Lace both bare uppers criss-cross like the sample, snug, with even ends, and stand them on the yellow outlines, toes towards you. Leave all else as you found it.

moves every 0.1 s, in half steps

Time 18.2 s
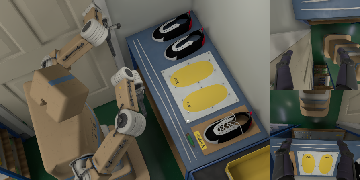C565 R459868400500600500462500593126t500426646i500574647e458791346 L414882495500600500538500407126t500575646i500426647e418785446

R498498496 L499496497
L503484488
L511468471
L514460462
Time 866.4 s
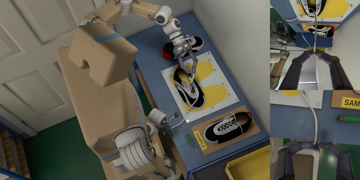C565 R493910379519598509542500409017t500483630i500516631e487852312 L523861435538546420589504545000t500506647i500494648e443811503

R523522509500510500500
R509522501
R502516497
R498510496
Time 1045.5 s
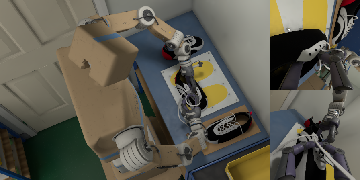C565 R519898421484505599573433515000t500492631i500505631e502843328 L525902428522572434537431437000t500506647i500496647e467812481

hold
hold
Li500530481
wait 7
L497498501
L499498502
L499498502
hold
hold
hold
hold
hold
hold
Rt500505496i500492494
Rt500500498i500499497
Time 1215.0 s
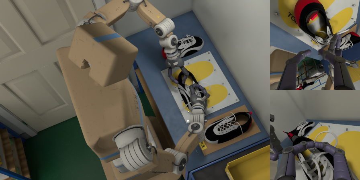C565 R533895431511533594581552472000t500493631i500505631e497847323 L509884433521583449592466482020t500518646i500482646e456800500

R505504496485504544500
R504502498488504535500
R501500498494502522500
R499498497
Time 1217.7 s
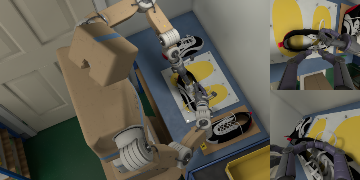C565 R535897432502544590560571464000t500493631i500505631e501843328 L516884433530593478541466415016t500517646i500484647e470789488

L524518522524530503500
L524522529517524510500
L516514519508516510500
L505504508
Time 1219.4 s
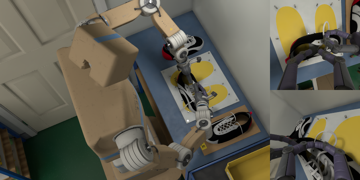C565 R535897432502544590560571464000t500493631i500505631e501844328 L521888438522596485526479406016t500517646i500484647e475788481

L499524497493502503500
L500532496489504503500
L500534496484506500500
L501528494476510490500
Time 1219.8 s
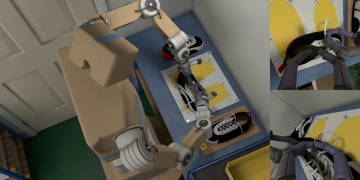C565 R535897431502544590560571464000t500493631i500505631e501844328 L521895437520595477524473407016t500517646i500484647e474793481

L504520490469516481500
L505512489466518475500
L506508487467520473500
L507508485475514480500
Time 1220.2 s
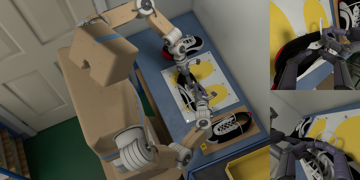C565 R535897432502544590560571464000t500493631i500505631e501844328 L523898434529584454507450414016t500517646i500484647e466802489

L507506485488506488500
L505506484496502495500
L504506486
L504504490499500497500
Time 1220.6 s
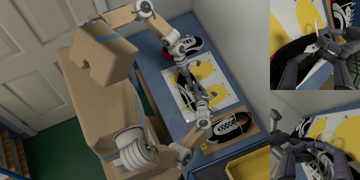C565 R535897432502544590560571464000t500493631i500505631e501844328 L524900432531580448502445416016t500517646i500484647e465806488

L500500496
L498498496500500496500
hold
hold
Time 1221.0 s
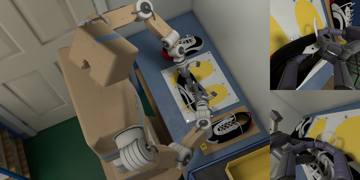C565 R535897432502544590560571464000t500493631i500505631e501844328 L524901431533579448500445416016t500517646i500484647e465806488

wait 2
Lt500495500i500505500
hold
L498496499i500505500
Lt500495500i500505500
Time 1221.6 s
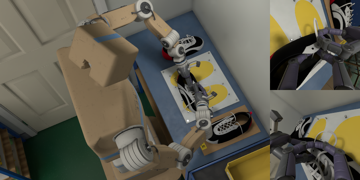C565 R535897432502544590560571464000t500493631i500505631e501844328 L525900431533579448500445416007t500512646i500488647e465806488

Li500505500
Lt500496500i500505500
Lt500495500i500506500
Lt500495500i500506500
Lt500494499i500507499
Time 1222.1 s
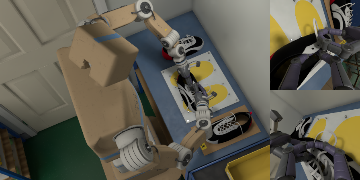C565 R535897432502544590560571464000t500493631i500505631e501844328 L525900431533579448500445416000t500509647i500492648e465806488

Lt500494497i500509496
Lt500485493i500521489
Lt500477488i500532481
Lt500475486i500535478
hold
hold
hold
Li500532479
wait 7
L496498500
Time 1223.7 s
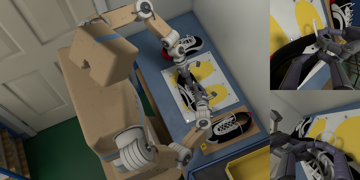C565 R535897432502544590560571464000t500493631i500505631e501844328 L525900431533579448500445416000t500505646i500495647e465806488

hold
L496500500
hold
L497498498
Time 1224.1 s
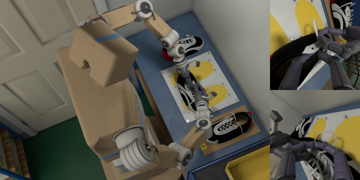C565 R535897432502544590560571464000t500493631i500505631e501844328 L524901431533579448500445416000t500506646i500495647e465806488

hold
hold
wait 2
L496498500
hold
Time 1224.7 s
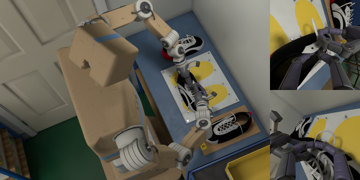C565 R535897432502544590560571464000t500493631i500505631e501844328 L524901431533579448500445416000t500506646i500495647e465806488

hold
hold
Rt500504497i500493496
Ri500493495
Rt500505497i500492495
Rt500506496i500491494
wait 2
Rt500504497i500492495
Rt500499498i500499497
Rt500494499i500507499
Rt500492500i500510500
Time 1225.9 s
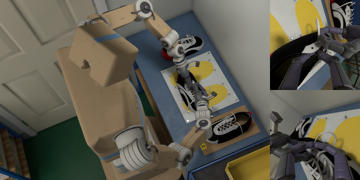C565 R535897432503544590560571464002t500489629i500508630e501844328 L524901431533579448500445416000t500506646i500495647e465806489

Lt500480489i500529482
Lt500486493i500521489
Ri500502500 Lt500489495i500517492
hold
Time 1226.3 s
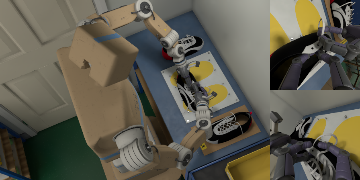C565 R535897432502544590560571464014t500484630i500515631e501844328 L524901431533579448500445416000t500506647i500494648e464806489

R498496496 Lt500488494i500518491
R499492495 Li500519490
R500488488 Lt500487494
R503482480 Lt500487493i500520489
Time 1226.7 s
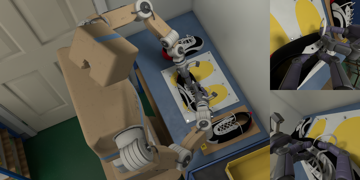C565 R535896430503544590560571464014t500484630i500515631e501845326 L524901431533579448500445416000t500506647i500494648e464806489

R502478471499502495500e500500465 Lt500486493
R502474459496502484500e492508448 Li500521489
R497476451493504473500t500490500i500510500e479514438 Li500522488
R497486447492504467500 Lt500485493
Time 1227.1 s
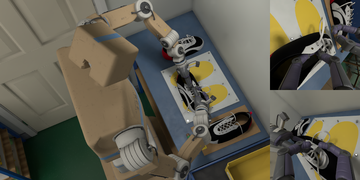C565 R535891422511547588569561459023t500479630i500519631e498847316 L524901431533579448500445416000t500506647i500495648e465806488

R497500444492506463500 Lt500485492i500523487
R498520442491506457500 Lt500484492
R497536444491506457500 L498498499i500524487
R498544450492506460500 Lt500484491i500524486
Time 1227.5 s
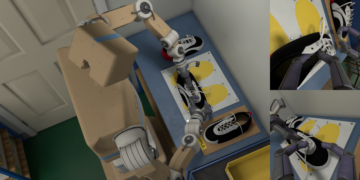C565 R536897410527547584581536453034t500474630i500525631e490850304 L524901431533579448500445416000t500506647i500495648e465806488

R499544464494504468500 Lt500483491i500525486
R499534486497504482500 Li500526485
R500522504500502493500
R500512512 Lt500482490i500527484
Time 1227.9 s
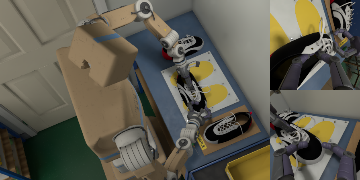C565 R536904408534546582584525451034t500474630i500525631e485851304 L524901431533579448500445416000t500506646i500495648e465806488

R500504512
R499500506 Lt500481490i500528483
hold
Lt500481489i500529482
Lt500480489
Li500530481
R500498500 Lt500479488
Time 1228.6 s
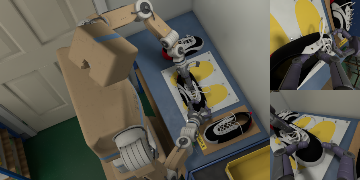C565 R536904409534545582584525451034t500474630i500525631e486851305 L524901431533579448500445416000t500506646i500495647e465806488

R500500500 Li500531480
R498500499 Li500532480
R498502499 Lt500478487i500532479
Li500533479
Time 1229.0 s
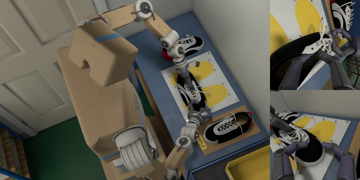C565 R536905409534545582584525451034t500474630i500525631e486851306 L524901431533579448500445416000t500505646i500495647e465806488

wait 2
R498498499
R498500499
hold
Rt500501500
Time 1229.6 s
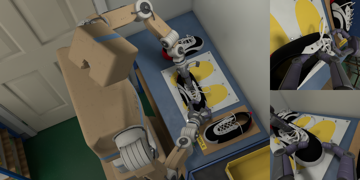C565 R536905409534545582584525451034t500474630i500525631e486851306 L524901431533579448500445416000t500505646i500495647e465806488

hold
hold
R498498499
hold
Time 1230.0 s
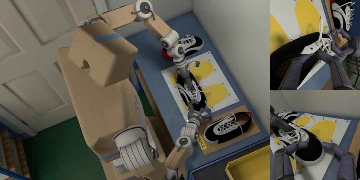C565 R536905409534545582584525451034t500475630i500525631e486851306 L524901431533579448500445416000t500505646i500495647e465806488

hold
Lt500481489i500529482
R498500499 Lt500487493i500520489
Lt500489495i500517492
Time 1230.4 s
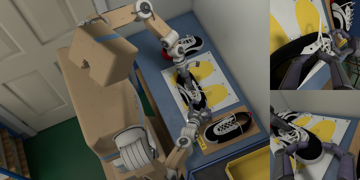C565 R536905409534545582584525451034t500475630i500525631e486851306 L524901431533579448500445416000t500506646i500495647e465806488

hold
Li500517491
Rt500500499
R498500499
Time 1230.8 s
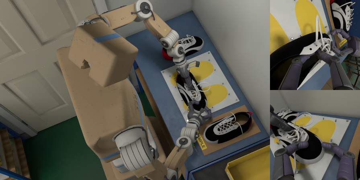C565 R536906409534546582584525451033t500475630i500525631e486851306 L524901431533579448500445416000t500506647i500494648e465806488

hold
Rt500499500
Lt500488494i500518491
R497500501 Lt500487494i500519490
hold
R498502499t500500501 Lt500487493i500520489
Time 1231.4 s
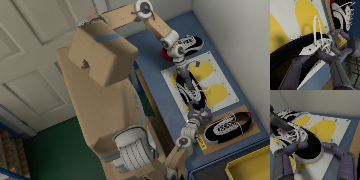C565 R536906409534545582584525451034t500474629i500525631e486851306 L524901431533579448500445416000t500506647i500494648e465806488

R498504499 Lt500486493i500521489
hold
Lt500485493i500522488
Lt500485492
Li500523487
Lt500484492i500524487
Rt500500502 Li500525486
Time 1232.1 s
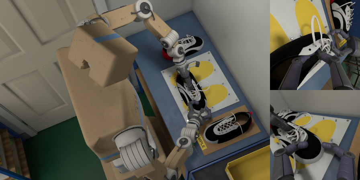C565 R536906409534545583584526452034t500474629i500525631e486851307 L524901431533579448500445416000t500506646i500495648e465806488

R498504499 L497494501495498504500t500483491
Rt500501502 L499488502488494512500i500526485
L498484503483490516500
L497480505482488517500t500482490i500527484
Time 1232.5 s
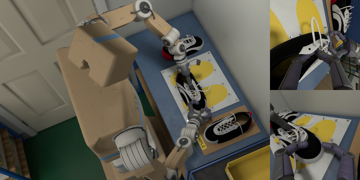C565 R536906409534545583584526452034t500475630i500525631e486851307 L524899432529577443510439422000t500506646i500495647e464806488

L492480509490486513500
L488478512502486504500t500481490i500528483
R500502500 L487478511508486502500
L490474505509484505500t500481489i500529482
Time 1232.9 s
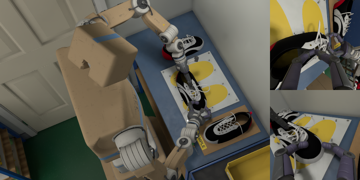C565 R536906409534545583584526452033t500475630i500525631e486851307 L522895434532579447520440423000t500506646i500495647e462804492

Rt500500501 L498470496503482518500t500480489
L507468485494482529500i500530481
L512466477485476536500t500479488
L514466473478470536500i500531480
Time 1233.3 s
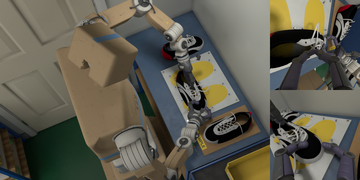C565 R536906409534545583584526452034t500474630i500525631e486851307 L523889431523582447544443431000t500506646i500495647e465800491

Rt500500501 L515466472471462532500
L516466470466454529500t500478487i500532479
L514470469457452528500i500533479
L513474471448452527500
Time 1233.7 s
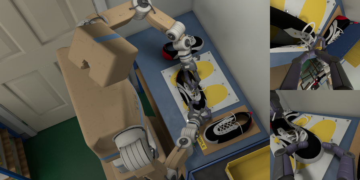C565 R536906409534545583584525452034t500474630i500525631e486851307 L527882424525571434574442466000t500505646i500495647e464803490

R498504499 L513476471440454529500
L514474469435456533500
L515468464437460539500
L517462461442464544500
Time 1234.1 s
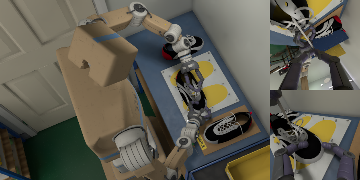C565 R536906409534545583584525452034t500474630i500525631e486851307 L530876417533546418591460514000t500505646i500495647e458815490

L520456456446468549500
L520454456450472551500
L514464466464480539500
L506478483482488522500
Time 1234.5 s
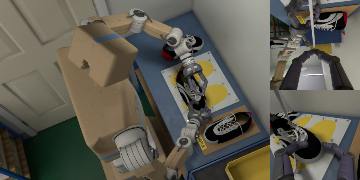C565 R536906409534545583584526452034t500474630i500525631e486851307 L534869410535532412593496536000t500505646i500495647e458821485

L501490494493496507500
hold
hold
hold
L497496498
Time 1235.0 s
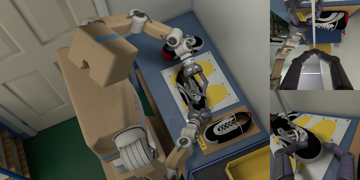C565 R536906409534545583584526452034t500474630i500525631e486851307 L534868409535531412593500537000t500505646i500495647e458821484

L498492496
L500490496
L501490494
L501490491
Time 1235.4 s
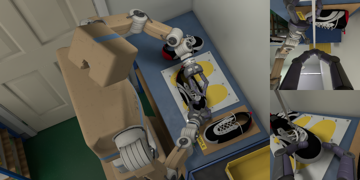C565 R536906409534545583584526452034t500474630i500525631e486851307 L534867408535531412593500537000t500505646i500495647e458821485

L500490493
L499492495
L498496499
L497500501
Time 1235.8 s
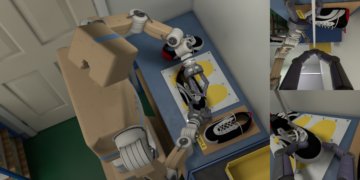C565 R536906409534545583584526452034t500474630i500525631e486851307 L535866407535531412593500537000t500505646i500495647e458821484

hold
hold
L497498501
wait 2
R494492491
R491480485
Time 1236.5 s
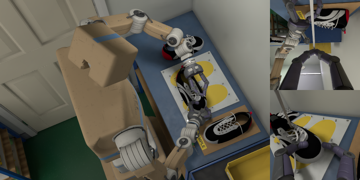C565 R536906409534545582584525451034t500474630i500525631e485851306 L535866407535531412593500537000t500505646i500495647e458821484

R493470489t500500499
R495470492498498496500t500500499
R488462488493488484500
R480454476488474467500t500505500i500495500 L497496501
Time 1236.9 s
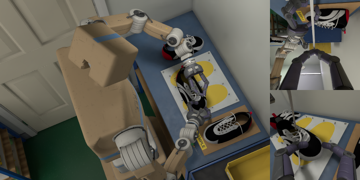C565 R534900406534546582586520453034t500475630i500525631e485851301 L535866408535531412593500537000t500505646i500495647e458821485

R470446468483456443500t500502499i500496498 L494492510
R465444465481444427500t500504500i500496500 L487486520500498500500
R465446469484444420500t500500499i500498499 L482478533
R468450476490450417500t500502501i500499501 L477474542
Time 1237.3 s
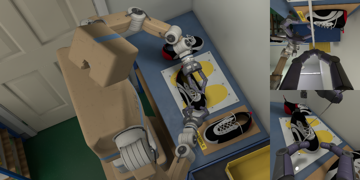C565 R528889400526544586595472486026t500478630i500521630e490845288 L533864411536531412592500538000t500505646i500495647e455820488

R472454488496458415500t500500499i500498499 L477470549500498500500
R474458496499462413500t500501500i500500501e509484477 L476470551
R477462503503470411500t500501499i500497499e503492488 L477474545
R484466507506476410500t500501501i500500501 L482480533498500499500
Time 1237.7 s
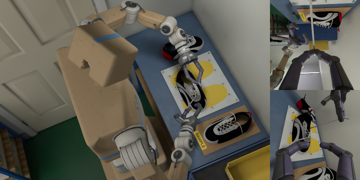C565 R523880399525531592562422510024t500479629i500520630e492841282 L529859422537531413592500539000t500505646i500495647e449817496

R487470513507484408500 L489488519
R490474520508492406500
R494478525506498405500i500501500 L498496499
R498482527505504404500
